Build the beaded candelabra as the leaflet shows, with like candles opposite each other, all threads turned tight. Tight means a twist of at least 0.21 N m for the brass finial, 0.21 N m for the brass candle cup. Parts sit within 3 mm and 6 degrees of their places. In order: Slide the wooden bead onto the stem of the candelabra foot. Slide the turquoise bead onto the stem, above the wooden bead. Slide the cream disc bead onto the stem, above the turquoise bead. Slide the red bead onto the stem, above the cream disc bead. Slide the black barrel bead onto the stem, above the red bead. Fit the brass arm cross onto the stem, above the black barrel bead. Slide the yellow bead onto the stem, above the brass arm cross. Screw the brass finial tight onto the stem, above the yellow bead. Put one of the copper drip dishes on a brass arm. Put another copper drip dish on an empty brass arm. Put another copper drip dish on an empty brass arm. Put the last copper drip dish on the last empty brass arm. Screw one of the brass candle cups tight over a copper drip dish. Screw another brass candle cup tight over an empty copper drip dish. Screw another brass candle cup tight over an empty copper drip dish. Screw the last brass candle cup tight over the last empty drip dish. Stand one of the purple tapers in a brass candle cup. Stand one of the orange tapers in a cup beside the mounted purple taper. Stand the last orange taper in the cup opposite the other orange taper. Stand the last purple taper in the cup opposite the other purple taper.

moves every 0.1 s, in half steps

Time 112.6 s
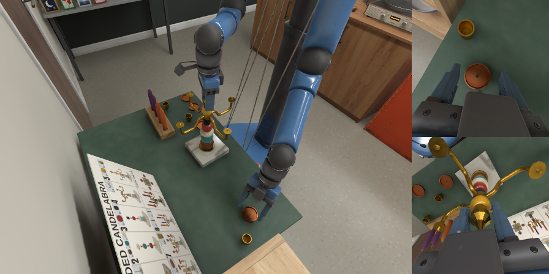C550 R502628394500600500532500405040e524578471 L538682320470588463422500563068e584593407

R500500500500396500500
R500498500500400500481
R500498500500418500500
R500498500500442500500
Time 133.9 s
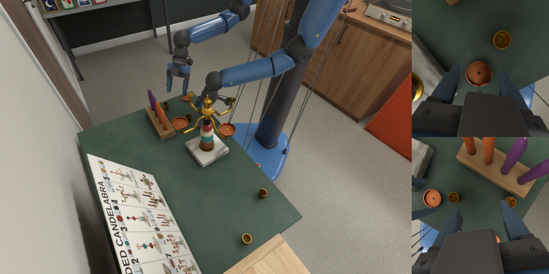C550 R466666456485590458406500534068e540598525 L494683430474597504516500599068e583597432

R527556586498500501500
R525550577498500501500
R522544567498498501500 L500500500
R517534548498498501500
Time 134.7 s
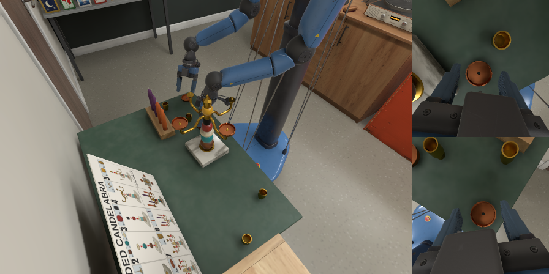C550 R473682477485588455405500533068e550597529 L493683430474597504516500599068e583597432

hold
R500500500
hold
L500500500
L500510500
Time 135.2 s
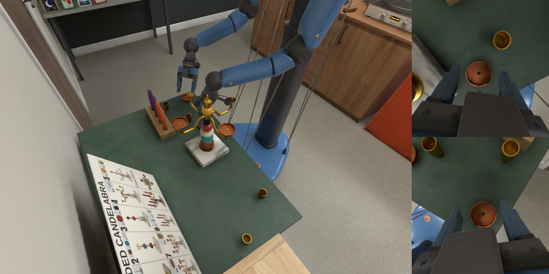C550 R473683477485588456405500533068e550597529 L493684430474597504516500599068e583597432

L500520500
L501530502
L501534502
L501530502
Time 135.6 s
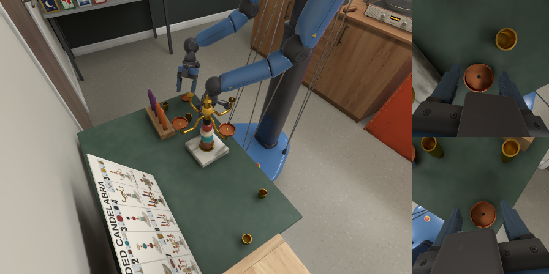C550 R473683477485588456405500533068e550597529 L494691430474597504516500599068e580596432

L500518500
L500508500
L502502499
hold
L500500500502500499479
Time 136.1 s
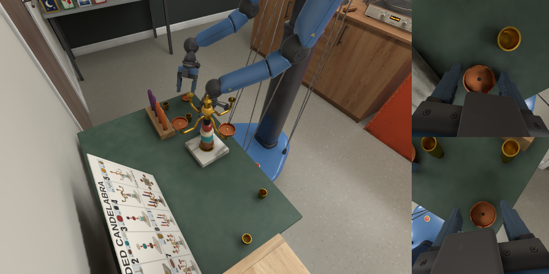C550 R473683477485588456405500533068e550597529 L494692430474597504516500599068e578596432

L500500500
hold
hold
hold
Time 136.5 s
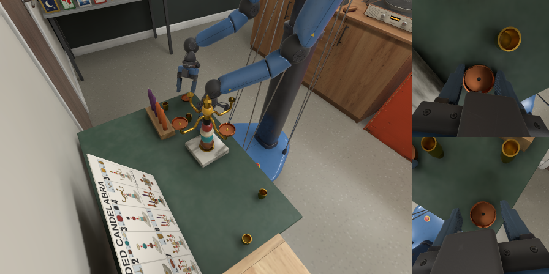C550 R473683477485588456405500533068e550597529 L493692430475597504516500599054e578596432

hold
hold
hold
L501500502500500500490
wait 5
L502486499500498500500
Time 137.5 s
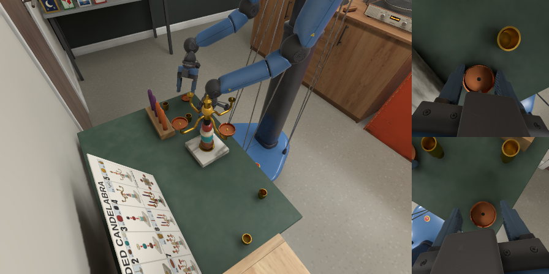C550 R473683477485588456405500533068e550597529 L494692430475597504515500599054e578596432

L503470498498496501500
L509446495498494501500
L517424492501492502500
L523408490501492502500
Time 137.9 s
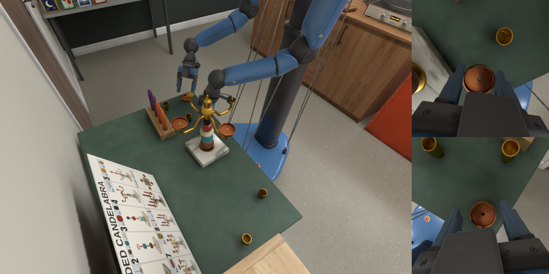C550 R473683477485588456405500533068e550597529 L496678429473596503510500599054e586597432

L525402490500492500500
L525402490500492500500
L525402490500492500500
L525402490500490500500
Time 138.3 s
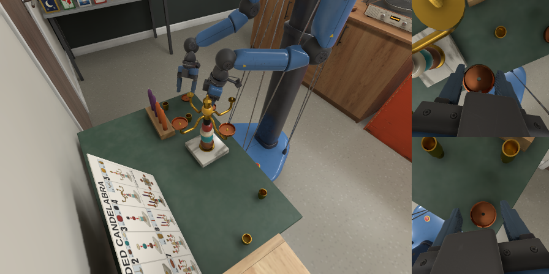C550 R473683477485588456405500533068e550597529 L502657426473596501504500600054e597598433

L527400489500490500500
L530402486500490500500
L534406481500488500500
L542414472500486503500
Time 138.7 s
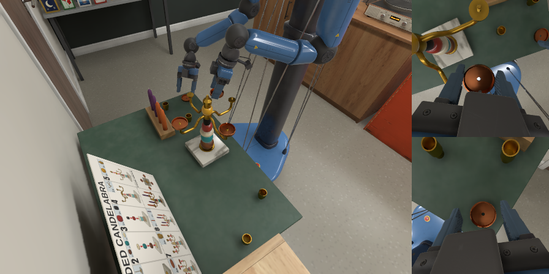C550 R473683477485588456405500533068e550597529 L509635423472596499495500600054e602598434

L549424462500484503500
L552450453498484501500
L550474450499484498500
L537492460499488496500
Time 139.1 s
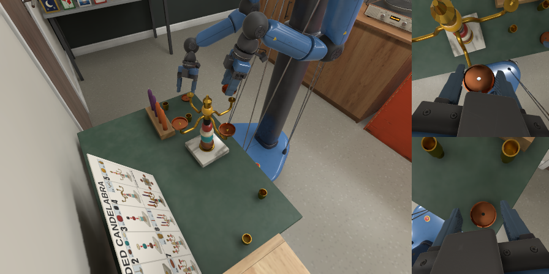C550 R473683477485588456405500533068e550597529 L520626413471596496484500599054e609597436

L523504474501492494500
L511516489501494494500
L503520498500498497500
L500514500
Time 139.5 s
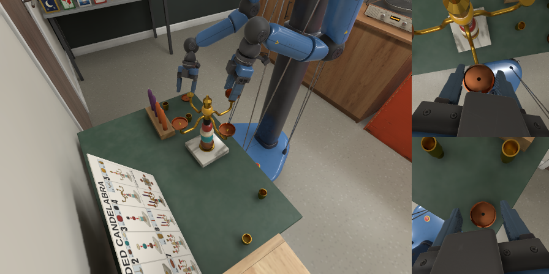C550 R473683477485588456405500533068e550597529 L522629411475597495481500598054e609597437

hold
hold
hold
hold
L500502500
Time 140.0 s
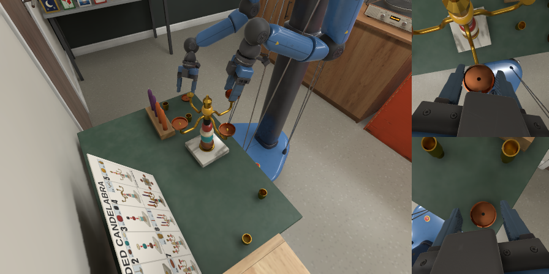C550 R473683477485588456405500533068e550597529 L522630410474597495481500598054e610597437

L500504500
L500506500
L500508500
L500508500
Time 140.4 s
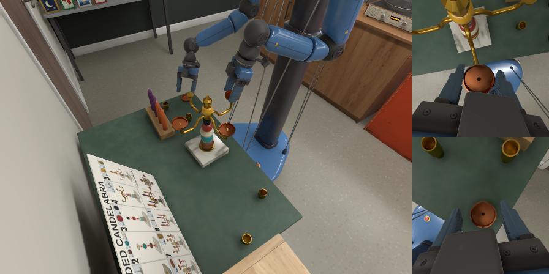C550 R473683477485588456405500533068e550597529 L522631410474597495481500598054e610597437

L500508500
L500508500
L501508502
L501508502
